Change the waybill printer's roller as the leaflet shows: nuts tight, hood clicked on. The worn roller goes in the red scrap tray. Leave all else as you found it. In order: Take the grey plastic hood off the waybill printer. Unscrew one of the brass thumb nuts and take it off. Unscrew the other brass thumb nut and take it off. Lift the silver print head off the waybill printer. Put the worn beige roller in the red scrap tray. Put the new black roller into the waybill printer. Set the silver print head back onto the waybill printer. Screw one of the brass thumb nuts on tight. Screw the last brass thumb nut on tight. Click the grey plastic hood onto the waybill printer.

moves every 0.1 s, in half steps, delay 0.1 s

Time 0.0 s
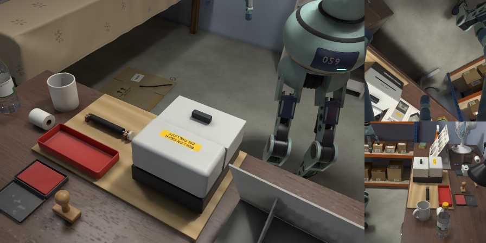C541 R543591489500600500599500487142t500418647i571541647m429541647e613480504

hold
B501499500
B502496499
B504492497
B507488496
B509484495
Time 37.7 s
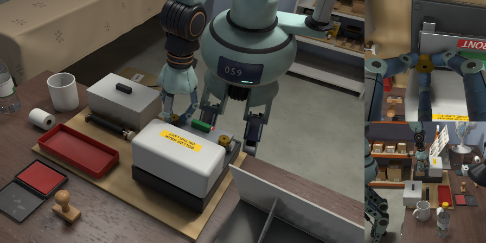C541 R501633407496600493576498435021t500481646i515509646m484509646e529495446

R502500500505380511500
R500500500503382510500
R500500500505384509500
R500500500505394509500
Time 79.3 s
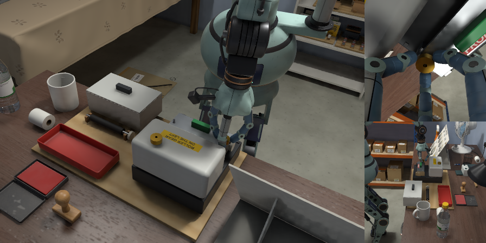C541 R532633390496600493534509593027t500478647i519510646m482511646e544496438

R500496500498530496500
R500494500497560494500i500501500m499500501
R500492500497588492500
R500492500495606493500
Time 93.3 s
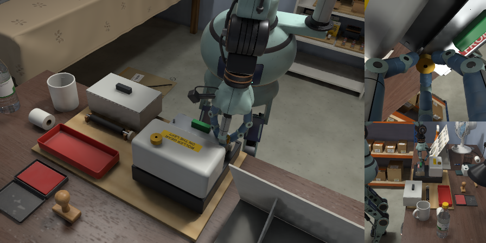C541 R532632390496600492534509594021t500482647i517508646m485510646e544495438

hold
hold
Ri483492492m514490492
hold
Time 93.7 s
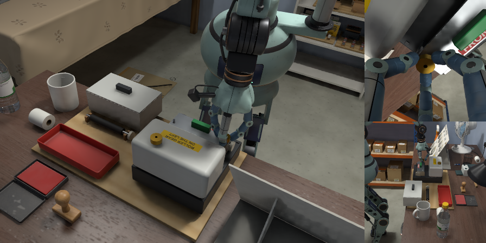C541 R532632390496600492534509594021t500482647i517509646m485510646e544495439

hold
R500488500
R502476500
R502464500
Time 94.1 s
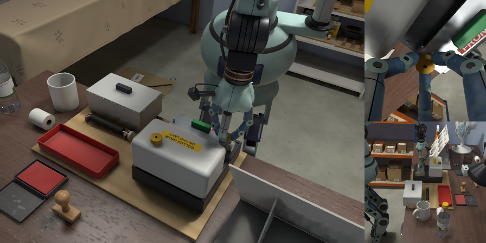C541 R532629390496600492534509593021t500482647i516509646m484509646e545493440

R498456498500504500500i485490491m516491491
R488454487502526500500
R479462478502552498500
R470478467502576498500
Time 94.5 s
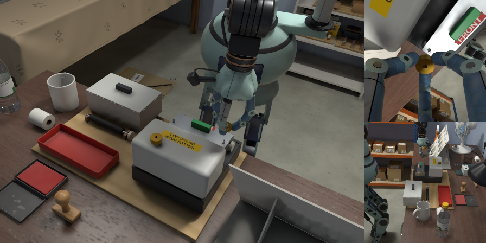C541 R530621388495600493547508588021t500482647i516509646m484509646e545490444

R465492462502592500500
R463500458500600500500
R461500458500600500500
R461500458500600500500
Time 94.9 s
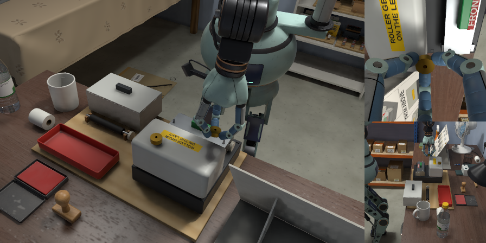C541 R523619380493600498592508538021t500482647i516509646m484509646e543494441

R461500458500598500500
R463500458500598500500
R463502460500594500500
R470504467500578502500
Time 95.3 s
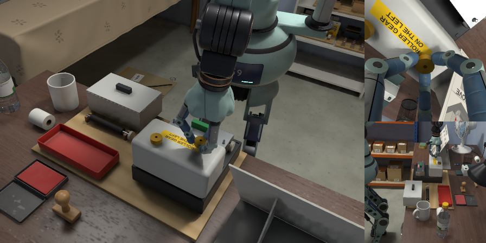C541 R514619371493600504594508466021t500482647i516509646m484509646e539501434

R479508478500554502500
R489514489500530500500
R496516496498512500500
R500512498i486490492
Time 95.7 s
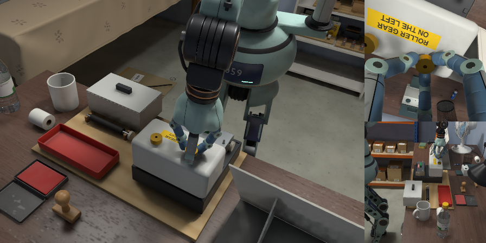C541 R510622367495600507576508436021t500482647i516509646m484509646e536507429

hold
R500500500
hold
Rt500511495i489492494m512493494
Rt500504498i496497498m504498498
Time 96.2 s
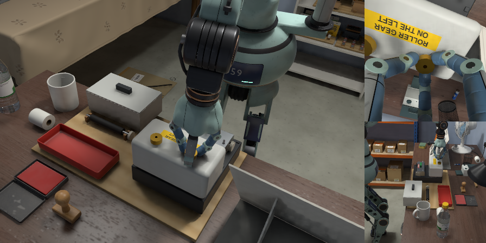C541 R510622367494600506576508436021t500482647i516509646m484509646e536507429

Rt500499500i501501500m499500500
R500498500t500497500i503502500m497501500
Rt500495500i504502500m496502500
Rt500489500i510506500m491506500
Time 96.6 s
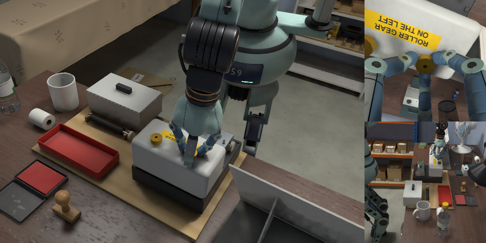C541 R510622367494600506576508436025t500479647i518510647m482510646e536507429

Rt500491500i508504500m493505500
Rt500495500i505503500
hold
hold
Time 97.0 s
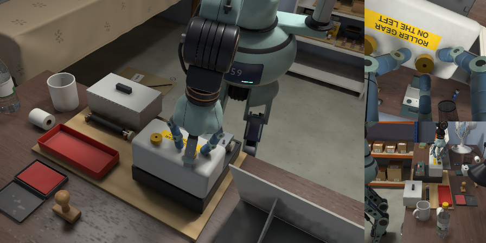C541 R510622367494600506576508436044t500469647i526515647m474515646e536507429

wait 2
R500496500
R500482500
R501470506
R506472538500494498500
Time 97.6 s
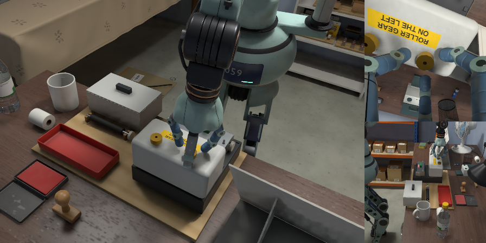C541 R510620367494600506576508436044t500469647i526515647m474515646e536507429

R512482573498488496500
R517494597495484494500
R518504603495484494500
R517508599497484494500
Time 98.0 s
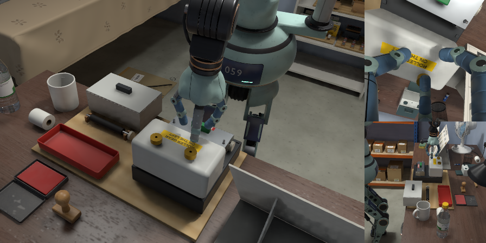C541 R513617383497600503582504443044t500469647i526515647m474515646e538496439

R515508591498486496500
R512506571498490496500
R509502547500492498500
R503502522
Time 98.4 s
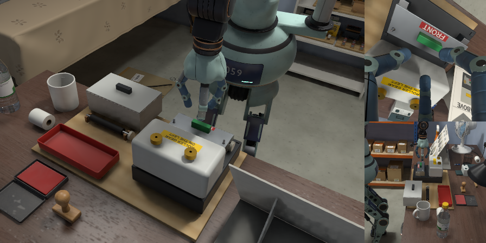C541 R516618401500600500587500451044t500469647i526515647m474515646e539488450

hold
R500500500500500498500
hold
hold
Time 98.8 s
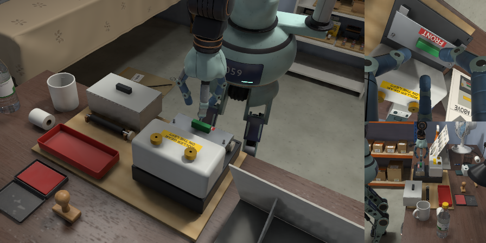C541 R517618402500600500588500452044t500469647i526515647m474515646e539487451

R500514500
R500528500
R500536498
R502540500
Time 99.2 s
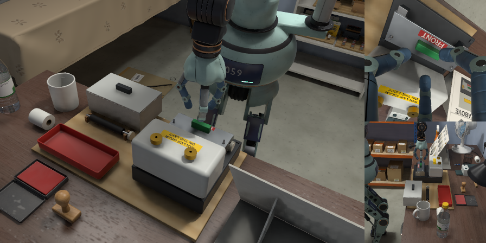C541 R517622402500600500588500452044t500469647i526515647m474515646e539489449

R502540500500498502500
R500534500
R500530500500500500500
R500526500
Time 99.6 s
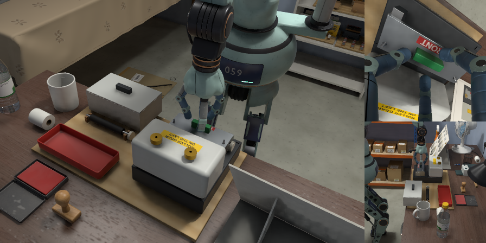C541 R517630402500600500588500453044t500469647i526515647m474515646e536493444

R500516502
R500504500
hold
hold
Rt500506500i496498500m504498500
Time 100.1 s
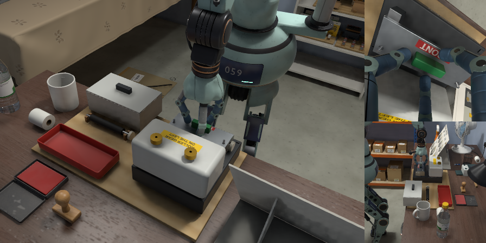C541 R517633402500600500588500452044t500469647i526515647m474515646e535495442

hold
Rt500506500i496498500
Ri496497500m504498500
Rt500500499i496497500m504498500
